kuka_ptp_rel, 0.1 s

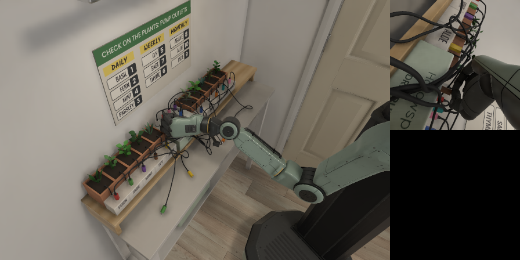R joints 64 13 103 27 -35 -102, 413 -619 192, 6 -98 -20, 99 4 11, 0, tips 22 51 129, 26 63 131, 8 52 86, -13 48 77. Torso joints 580. Base. Camera 733 48 884, -39 -57 -72, -83 56 0

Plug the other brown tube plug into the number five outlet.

GRIP(0.3)
SET_middle({middle_x 0.0, middle_y 0.0, middle_z -1.7})
SET_ring({ring_x 0.0, ring_y 0.1, ring_z -1.3})
